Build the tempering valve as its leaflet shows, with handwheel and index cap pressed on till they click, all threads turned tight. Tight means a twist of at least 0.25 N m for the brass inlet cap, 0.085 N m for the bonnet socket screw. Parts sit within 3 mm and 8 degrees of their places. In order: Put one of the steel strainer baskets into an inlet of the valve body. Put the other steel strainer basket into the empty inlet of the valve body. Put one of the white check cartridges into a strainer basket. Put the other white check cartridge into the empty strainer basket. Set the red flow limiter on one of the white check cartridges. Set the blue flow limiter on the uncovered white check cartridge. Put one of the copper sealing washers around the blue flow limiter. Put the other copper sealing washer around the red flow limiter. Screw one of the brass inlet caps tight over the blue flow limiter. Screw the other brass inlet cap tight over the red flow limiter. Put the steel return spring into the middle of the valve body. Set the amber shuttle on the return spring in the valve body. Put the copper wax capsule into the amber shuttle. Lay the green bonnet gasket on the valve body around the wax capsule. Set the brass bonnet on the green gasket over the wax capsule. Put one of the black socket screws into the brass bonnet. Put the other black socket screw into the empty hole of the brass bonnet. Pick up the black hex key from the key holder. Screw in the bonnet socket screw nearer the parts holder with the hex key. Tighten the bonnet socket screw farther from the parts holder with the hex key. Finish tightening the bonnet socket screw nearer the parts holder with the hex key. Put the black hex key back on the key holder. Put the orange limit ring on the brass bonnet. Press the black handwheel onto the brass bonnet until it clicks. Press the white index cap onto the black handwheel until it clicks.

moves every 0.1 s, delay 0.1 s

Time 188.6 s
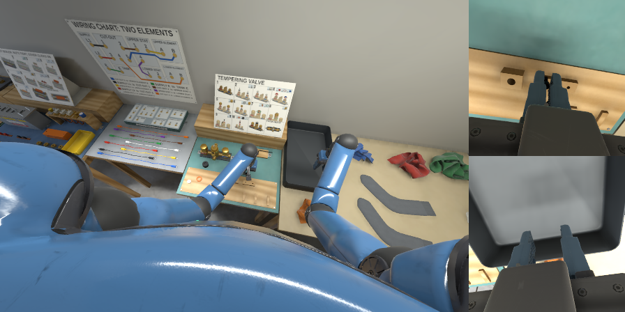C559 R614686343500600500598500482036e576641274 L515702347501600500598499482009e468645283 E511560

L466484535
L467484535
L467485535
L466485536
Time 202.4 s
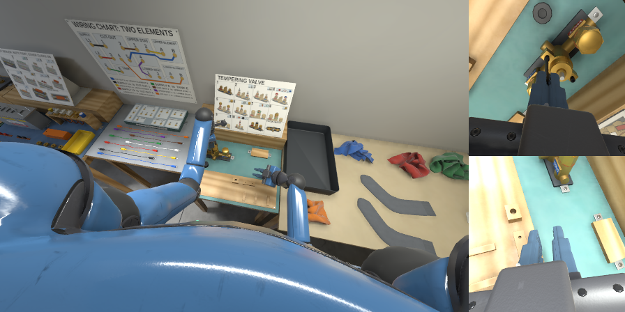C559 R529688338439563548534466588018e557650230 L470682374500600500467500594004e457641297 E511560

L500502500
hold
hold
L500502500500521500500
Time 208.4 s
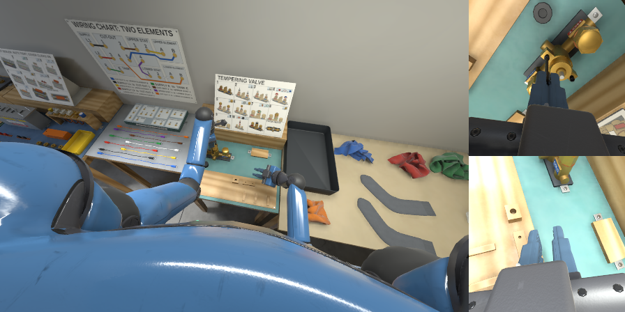C559 R529688338439563548534466588018e557650230 L470681374500600500449500586004e458641297 E511560

L500504500
L500504500500498500500
L500504500
hold
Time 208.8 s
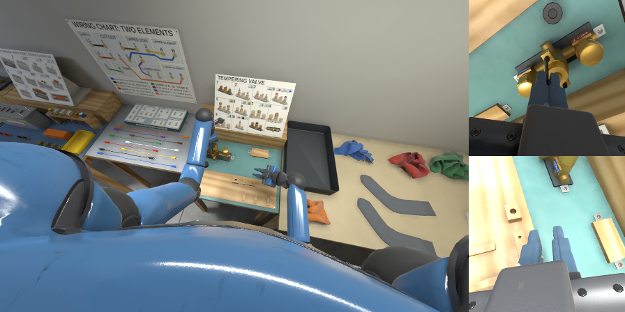C559 R529688338439563548534466588018e557650230 L470682374500600500441500581004e458641297 E511560

hold
hold
L500502500500523500500
L500502500500546500500
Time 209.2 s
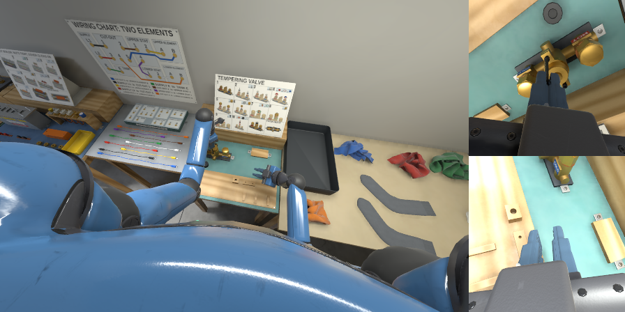C559 R529688338439563548534466588018e557650230 L470682374500600500452500588004e458641297 E511560

L500502500500554500500
L500502500500554500500
L500502500500555500500
L500502500500555500500
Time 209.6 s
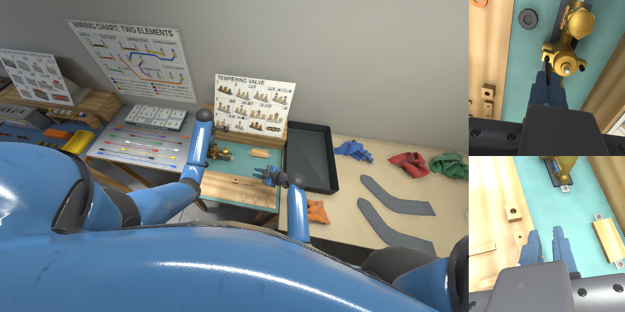C559 R529688338439563548534466588018e557650230 L470682374500600500531500595004e458641297 E511560

L499502500500554500500
L499502500500555500500
L500502501500555500500
L500502501500555500500
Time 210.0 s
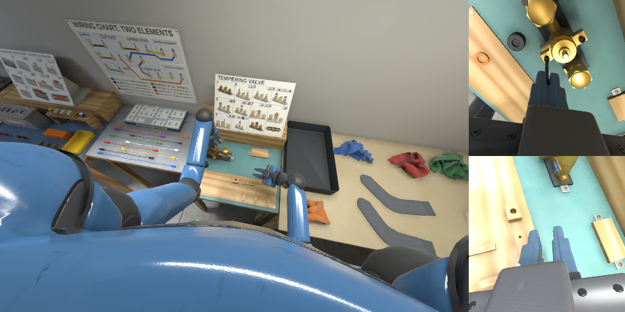C559 R529688338439563548534466588018e557650230 L470682374500600500585500552004e457642297 E511560

L500502501500555500500
L500502501501555500500
L500502501501555500500
L500502501500554500500
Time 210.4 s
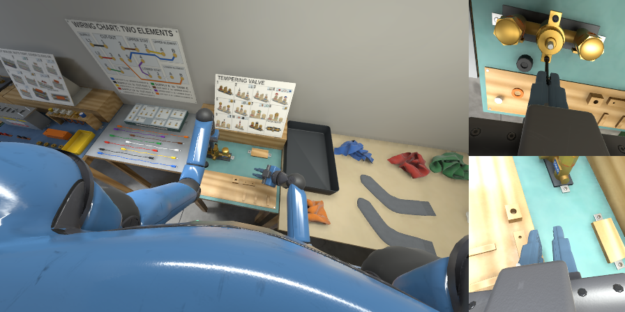C559 R529688338439563548534466588018e557650230 L470682374500600500596500473004e458641297 E511560

L500502501500554500500
L500502501501555499500
L500502501501555499500
L500502501500555500500
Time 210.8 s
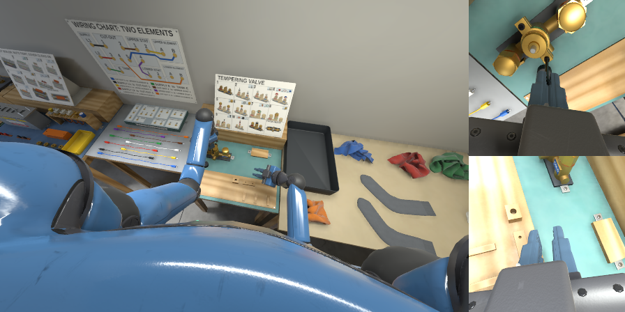C559 R529688338439563548534466588018e557650230 L470682374500600500547500412004e458641297 E511560

L501501501500555500500
L501501501501555500500
L501501500501555499500
L500501500500555499500
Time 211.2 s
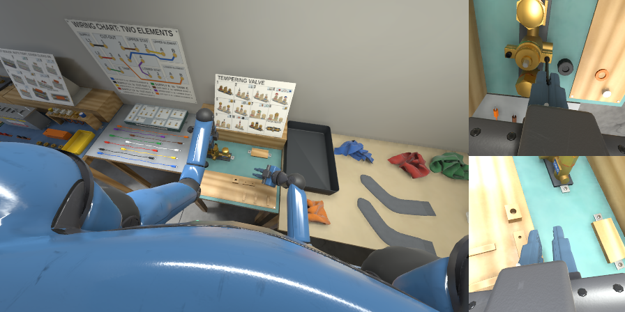C559 R529688338439563548534466588018e557650230 L470682374499600500467500406004e458641297 E511560

L500501500500555499500
L501501500500555500500
L501501500500555500500
L500501500500551500500
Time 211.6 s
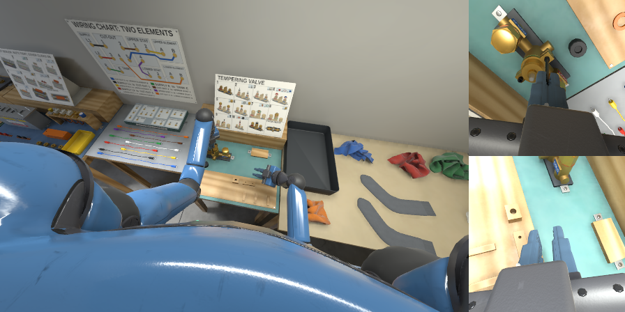C559 R529688338439563548534466588018e557650230 L470682374499600500408499460004e458642297 E511560

L500499500500532499500
L500497500
L500495500
L500495500500497500500
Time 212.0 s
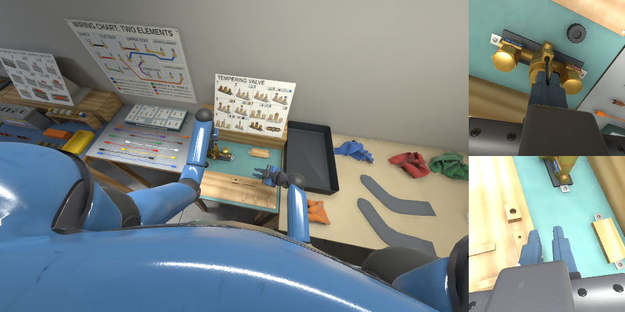C559 R529688338439563548534466588018e557650230 L470682373500600500400500497004e458642297 E511560

L500497500500478500500
L500499499500457500500
L500500500500448500500
L500500500500447500500
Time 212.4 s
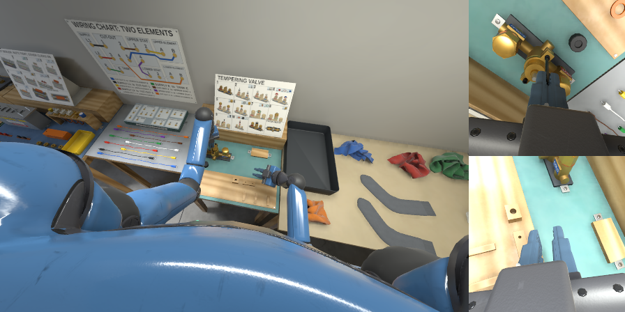C559 R529688338439563548534466588018e557650230 L470681374500600500411500455004e457641297 E511560

L500500500500447500500
L500500499500446500500
L500500499500446500500
L500499500499447500500
